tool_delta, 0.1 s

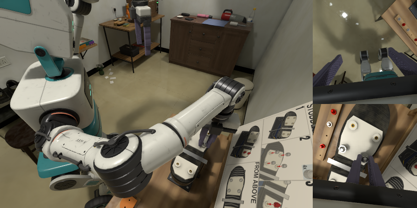R 184 489 285, 0 100 0, 97 0 -23, 18. L -64 273 677, 0 100 0, 36 0 -93, 128. Base. Camera 660, 0 70 72, 100 0 0

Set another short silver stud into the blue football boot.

R500500500500500520510 L500500500 B500500500
